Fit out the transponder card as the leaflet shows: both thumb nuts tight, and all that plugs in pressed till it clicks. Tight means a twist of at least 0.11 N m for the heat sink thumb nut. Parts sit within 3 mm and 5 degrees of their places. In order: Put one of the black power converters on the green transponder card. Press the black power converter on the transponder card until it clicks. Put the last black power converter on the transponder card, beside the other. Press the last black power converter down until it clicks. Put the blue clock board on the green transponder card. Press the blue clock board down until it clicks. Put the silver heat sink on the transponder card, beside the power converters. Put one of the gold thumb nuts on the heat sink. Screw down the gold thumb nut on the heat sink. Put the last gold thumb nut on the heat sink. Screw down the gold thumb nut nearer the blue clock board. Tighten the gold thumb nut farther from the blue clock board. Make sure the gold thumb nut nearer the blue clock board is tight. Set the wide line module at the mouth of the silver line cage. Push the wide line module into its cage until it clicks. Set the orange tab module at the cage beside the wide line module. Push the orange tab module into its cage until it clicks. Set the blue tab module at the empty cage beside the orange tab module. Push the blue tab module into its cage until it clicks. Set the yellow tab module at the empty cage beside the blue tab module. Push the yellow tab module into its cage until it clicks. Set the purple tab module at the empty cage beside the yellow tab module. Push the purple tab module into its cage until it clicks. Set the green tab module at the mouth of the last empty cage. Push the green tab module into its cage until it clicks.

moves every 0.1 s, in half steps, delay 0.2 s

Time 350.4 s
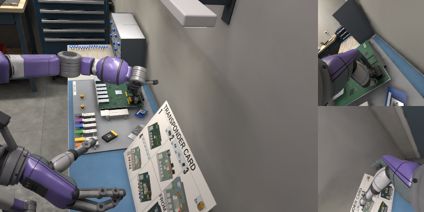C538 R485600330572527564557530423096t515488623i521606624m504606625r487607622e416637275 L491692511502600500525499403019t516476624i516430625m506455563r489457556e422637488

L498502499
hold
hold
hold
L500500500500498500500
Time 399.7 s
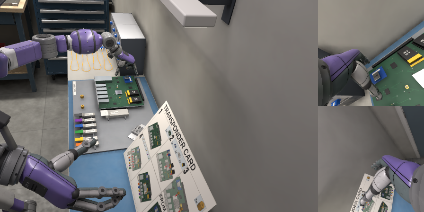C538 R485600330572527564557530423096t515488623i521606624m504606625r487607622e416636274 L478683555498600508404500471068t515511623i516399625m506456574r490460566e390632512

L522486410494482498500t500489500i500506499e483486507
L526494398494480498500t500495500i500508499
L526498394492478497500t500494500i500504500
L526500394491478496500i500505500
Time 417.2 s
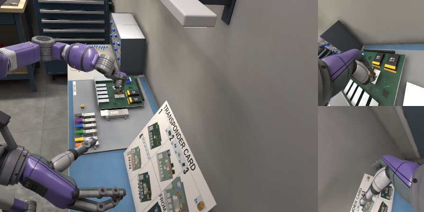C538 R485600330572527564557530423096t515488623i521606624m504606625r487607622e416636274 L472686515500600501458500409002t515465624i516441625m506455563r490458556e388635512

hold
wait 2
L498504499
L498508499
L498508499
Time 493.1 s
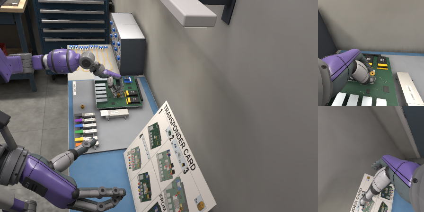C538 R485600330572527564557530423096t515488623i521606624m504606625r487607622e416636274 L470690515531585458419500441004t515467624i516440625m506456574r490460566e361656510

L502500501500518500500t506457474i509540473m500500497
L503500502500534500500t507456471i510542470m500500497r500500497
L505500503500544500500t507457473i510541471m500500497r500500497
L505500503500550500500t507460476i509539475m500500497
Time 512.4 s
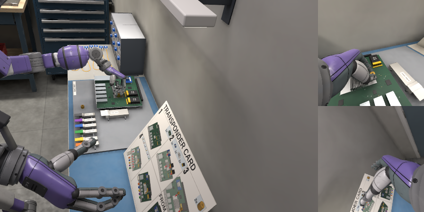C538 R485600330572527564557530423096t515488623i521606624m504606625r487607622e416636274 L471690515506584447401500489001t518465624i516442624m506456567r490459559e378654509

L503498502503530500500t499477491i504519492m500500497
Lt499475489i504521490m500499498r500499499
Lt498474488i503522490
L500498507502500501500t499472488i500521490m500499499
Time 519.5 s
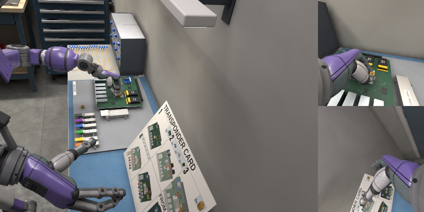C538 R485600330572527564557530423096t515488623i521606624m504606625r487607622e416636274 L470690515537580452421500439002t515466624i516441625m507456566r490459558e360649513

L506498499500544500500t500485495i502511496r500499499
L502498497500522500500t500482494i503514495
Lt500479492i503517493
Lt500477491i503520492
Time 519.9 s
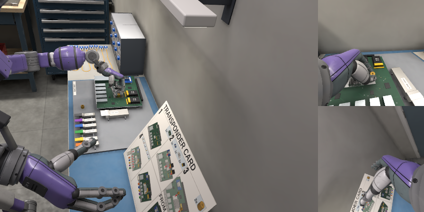C538 R485600330572527564557530423096t515488623i521606624m504606625r487607622e416636274 L471690516519579442405500469003t517467624i516442625m507455563r490457556e369654511

Lt500478492
L502500501502512501500t500479492i503519492
L504500501502534501500t500480492i503518492
L507500500500550500500t499483494i503516494m500500499
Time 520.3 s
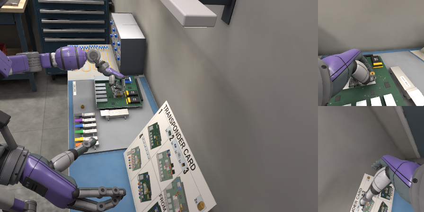C538 R485600330572527564557530423096t515488623i521606624m504606625r487607622e416636274 L471690516516580442404499473002t517466624i516441625m507455563r490457556e371654510

L507500500500556500500t498484494i503514495
L504498498500546500500t497481493i503516494
L501498498500522500500t497480492i503517493
Lt497481493i502515494
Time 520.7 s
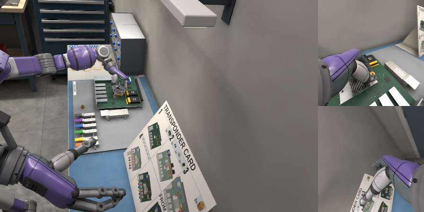C538 R485600330572527564557530423096t515488623i521606624m504606625r487607622e416636274 L471690515494579439400500509002t518466624i517443624m507455562r490457556e391652506

Lt498482494i502514495
Lt498481493i502515494
Lt499491497i501508497
L501502506t501500500i500501500
L499504504502496501500t500501500i500499500
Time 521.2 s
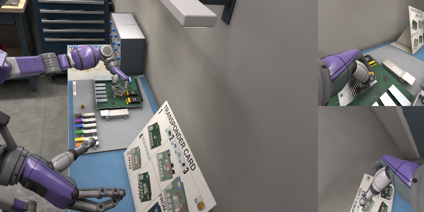C538 R485600330572527564557530423096t515488623i521606624m504606625r487607622e416636274 L471690515493579440401500512002t517466624i516442625m507455562r490457556e392652505

L499502504502494501500t500501500i500498500
L497502505500484500500t499501500i500498500
L495502504500468500500t499502500i500498500
L493502503500454500500t499503499i500497499
L493500500500446500500e402498521
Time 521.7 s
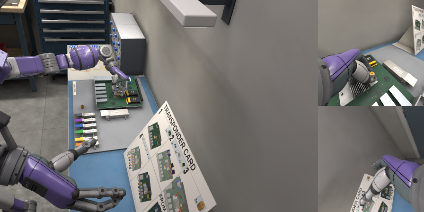C538 R485600330572527564557530424096t515488623i521606624m504606625r487607622e416636274 L471690515498580439400500503006t518469625i516440625m507455562r490457556e384654507

L493500500500444500500i500499500
L494500498500444500500t499501500i499499501m500501505r500502504
L495502497500444500500i500498501m500502507r500503506
L495498494500446497500i500498501m500501508r500503507
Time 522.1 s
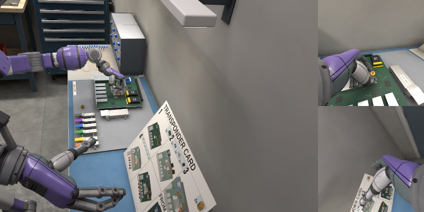C538 R485600330572526564557530424096t515488623i521606624m504606625r487607622e416637274 L471690516521580444407499464010t517471624i516437624m507455562r490457556e365652512

L496498495500458497500t499500500i500499500r500501506
L500498497498478499500i499499500m499499504
Lm499500502r500499503
Lm500500502
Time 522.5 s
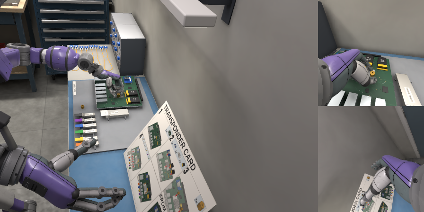C538 R485600330572527564557530423096t515488623i521606624m504606625r487607622e416636274 L470690515539580455424500435011t516472624i516435625m507457571r490460564e358646513

Lm500500502
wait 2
Lt500496500i501504500
L500500500500502500500
L500498500500504500500i500504500
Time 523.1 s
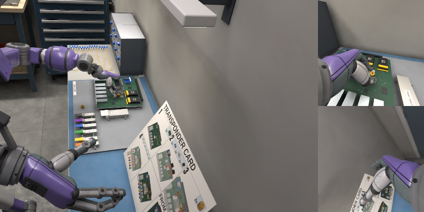C538 R485600330572527564557530423096t515488623i521606624m504606625r487607622e416636274 L470690515540580455425500434011t515472624i515434625m506457574r490460566e358646513

Lt500497500i500504500
L500500500500502500500t500496499i500505499
L502502501500506500500t502475490i504524489m500500498r500500498
L502502504500522500500t506456474i509542472m500500497r500500497
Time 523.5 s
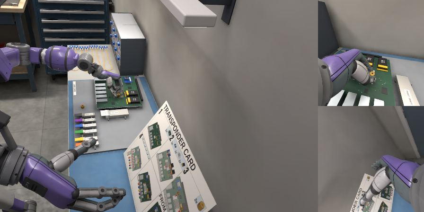C538 R485600330572527564557530423096t515488623i521606624m504606625r487607622e416636274 L470690515539580454424500435005t515468624i516439625m506456574r490460566e358646513

L502500504500538500500t509449463i510547461m500500497
L505498503500548500500t509449462i506547460m500500497r500500497
L505500506500554500500i510548459m500500497r500500497
L507500507500556500500i512549460m500500497
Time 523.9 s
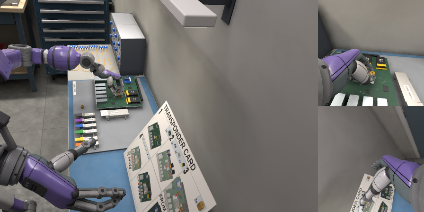C538 R485600330572527564557530423096t515488623i521606624m504606625r487607622e416636274 L470690515529580447412499452000t515463623i517441624m506456571r490460563e364650512

L510500507501556498500m500500497r500499497
L509498504501558498500i513550461m500500497
L509498501500552500500i513549462m500500497r500499497
L507496500499534502500
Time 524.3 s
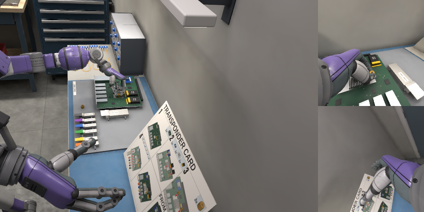C538 R485600330572527564557530423096t515488623i521606624m504606625r487607622e416636274 L471691515506580440400500491000t520463623i516441622m506456567r490459560e382654508

Lm500499497r500499498
Lt502468473i511543465r500499498
L495498507502500501500t499473477i510541469
L494498508t495489492i508534476r500499499
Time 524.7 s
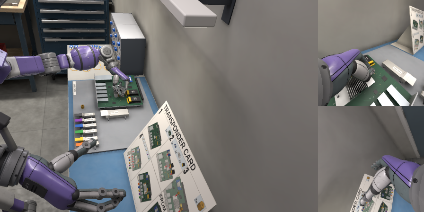C538 R485600330572527564557531423096t515488623i521606624m504606625r487607622e416636274 L472690514493579440401500512000t527439611i517448620m506456564r490458557e392651505

Lt495495498i505525484
L497500505t494504504i503515492m500500502r500501502
L498496503t488520512i498493504m500500504r500501505
L498492503t486535515i497477507m500502508r501503507
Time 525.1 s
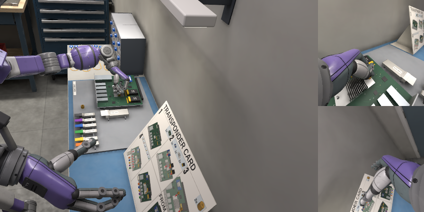C538 R485600330572527564557530423096t515488623i521606624m504606625r487607622e416636274 L472690515493580440401501512000t530435609i519458618m506455563r490457556e392651506

L499488502t487537514i496474506m500501509r500502507
L500486500i496477504r500501505
L500482500i498490501m500500502r500500503
L500480500t498504501i499498501m500500501r500500502
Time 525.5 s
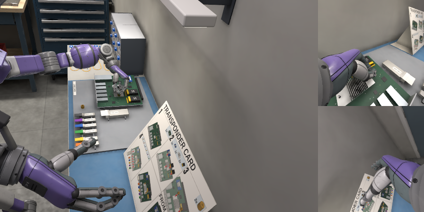C538 R485600330572527564557530423096t515488623i521606624m504606625r487607622e416636274 L471688515493580440401500511005t519467623i516436624m507457572r490460564e391650506

L500484500
L500488500t499500500
L500492500
hold
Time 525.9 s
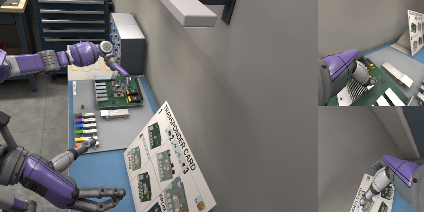C538 R485600330572527564557530423096t515488623i521606624m504606625r487607622e416636274 L471684515493580440401500511016t516475625i514431625m507457573r490460566e391649507

hold
hold
Lt499499500
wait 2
B499501500
B497505500
B494512500
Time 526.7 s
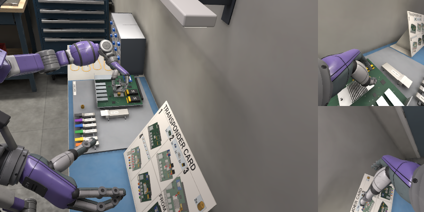C538 R485600330572527564557530423096t515488623i521606624m504606625r487607622e416636275 L471683515493580440401500511015t515474625i514431626m507457574r490460566e391649507

B491518500
B488523500
B485527500
B483531501
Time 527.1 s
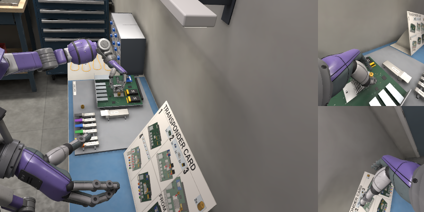C538 R479600336572527564557530424096t515488623i521606624m504606625r487607622e411637280 L466683521493580440401500511015t515473625i514431626m507457574r490460566e386649513

B482533501
B482535500
B482535500
B482534500
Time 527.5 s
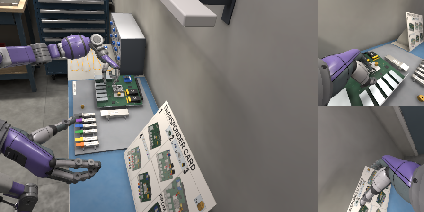C538 R468600348572526564557530424096t515488623i521606624m504606625r487607622e400637292 L454683533493580440401500511015t515473625i514431626m507457574r490460566e374649525

B482532501
B483531501
B486526500
B489522500
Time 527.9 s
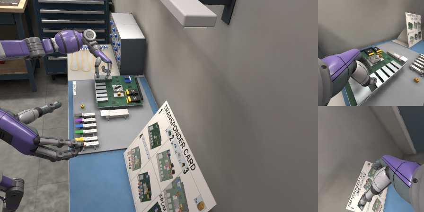C538 R457599360572526564557530424096t515488623i521606624m504606625r487607622e389636304 L443683545493580440401500511015t515473625i514431626m507457574r490460566e363649536

B491516500
B494510500
B498505500
hold
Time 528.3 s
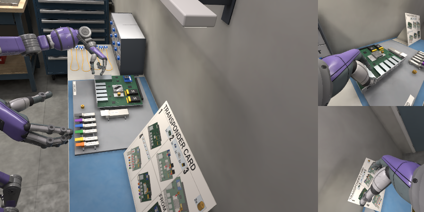C538 R451599366572527564557530424096t515488623i521606624m504606625r487607622e383636310 L437683551493580440401500511015t515473625i514431626m507457574r490460566e357649542

hold
hold
hold
hold
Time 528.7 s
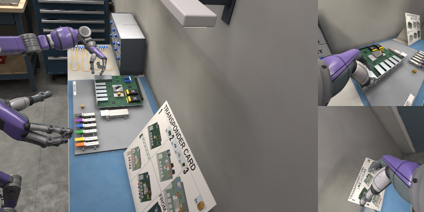C538 R451600366572527564557530424096t515488623i521606624m504606625r487607622e383636311 L437683551493580440401500511015t515473625i514431626m507457574r490460566e357649543

hold
hold
L498486489506492499500
L494474474513484499500
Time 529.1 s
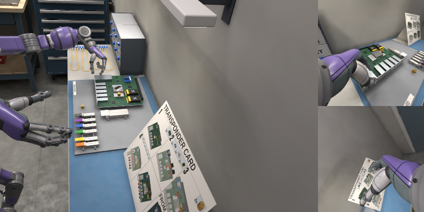C538 R451600366572527564557530424096t515488623i521606624m504606625r487607622e383636311 L437683552493580440401500511015t515473625i514431626m507457574r490460566e357649543

L489478453517480500500
L487484435519476501500
L487490422520472502500
L487494405525468503500
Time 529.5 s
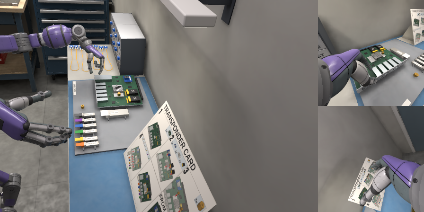C538 R451600366572527564557530424096t515488623i521606624m504606625r487607622e383636311 L435679543501587450400499496015t515473625i514431626m507457574r490460566e341649547

L484498391527466504500
L484500388527464507500
L486500392526462509500
L488500396526462509500
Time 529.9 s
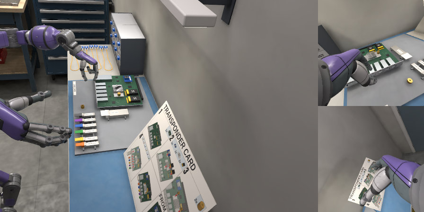C538 R451600366572527564557530424096t515488623i521606624m504606625r487607622e383636311 L432679522508595470404499471015t515473625i514431626m507457574r490460566e333646549

L489504404525464510500
L493512417522468511500
L494520432519474511500
L496528453514478512500
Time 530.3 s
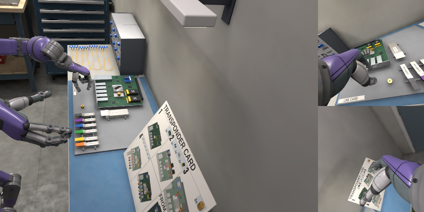C538 R451600366572527564557530424096t515488623i521606624m504606625r487607622e383636311 L429681502507599490415500447015t515473625i514431626m507457574r490460566e351656542

L496530470510484510500
L499526484507490507500
L500518493505494503500
hold
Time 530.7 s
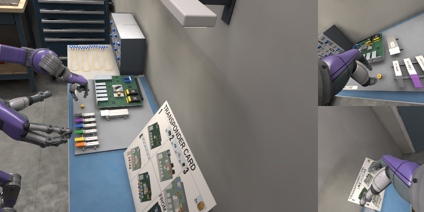C538 R451600366572527564557530424096t515488623i521606624m504606625r487607622e383636311 L428686495501600499423500436015t515473625i514431626m507457574r490460566e361662534

hold
hold
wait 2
L504512501
L508524499499498502500
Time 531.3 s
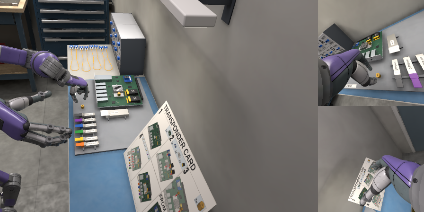C538 R451600366572527564557530424096t515488623i521606624m504606625r487607622e383636311 L428687495501600500424500435015t515473625i514431626m507457574r490460566e362663533

L510530497
L507530497
L503526500e494502501
L500522500
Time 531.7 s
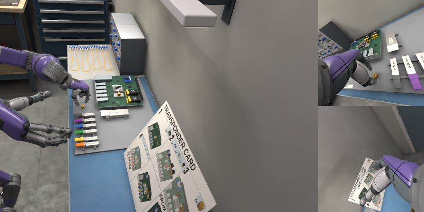C538 R451600366572527564557530424096t515488623i521606624m504606625r487607622e383636311 L430693494500600500424499435015t515473625i514431626m507457574r490460566e361665532

L499514502
L500510500
hold
hold
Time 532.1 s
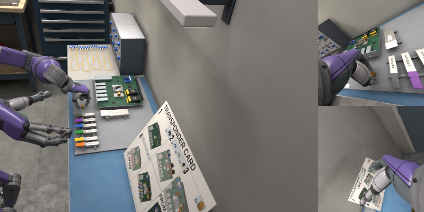C538 R451600366572527564557530424096t515488623i521606624m504606625r487607622e383636311 L430697494500600500424500435015t515473625i514431626m507457574r490460566e360665532

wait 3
Lt500495500i500505500
hold
Lt500495500i500505500
Lt500496500i500505500
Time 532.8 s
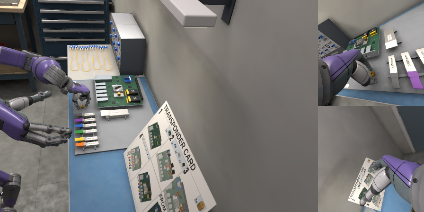C538 R451600366572527564557530424096t515488623i521606624m504606625r487607622e383636311 L430697494500600500424500435010t515470625i515434626m507457574r490460566e360665532

Lt500496499i500505498
Lt500498500i500502499
Lt500496499i500504499
Lt501489497i501510497m500500498r500500497
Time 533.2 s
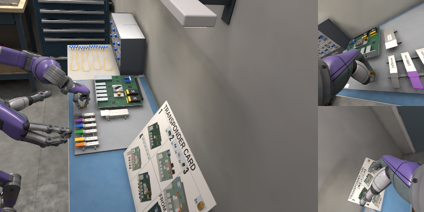C538 R451600366572527564557530424096t515488623i521606624m504606625r487607622e383636311 L430697494500600500424500435005t515467624i515438625m507457574r490460566e360665532

Lt501483494i502517494m500500497
Li503517494m500500497r500500497
L500490500m500500497r500500497
L500472500m500500497
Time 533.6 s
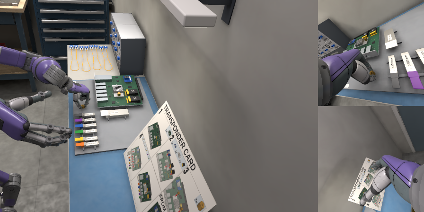C538 R451600366572527564557530424096t515488623i521606624m504606625r487607622e383636311 L430697494500600500424500435001t516465624i516440625m507456571r490460563e360665532

L504448505502498501500m500500497r500500497
L511424515502494501500m500500497r500499497
L527426534500492500500
L546448557500488500500m500500497r500499497
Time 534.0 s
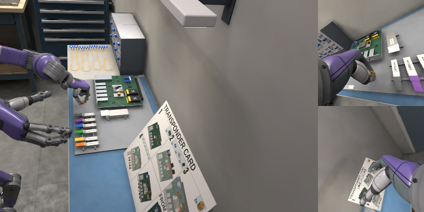C538 R451600366572527564557530424096t515488623i521606624m504606625r487607622e383636311 L431686496500600500426500433002t516465624i516440625m507456568r490460560e364662532

L557472575500486500500e514468512
L561488580500488500500m500500497r500499498
L563496584500488500500
L564500582501486498500
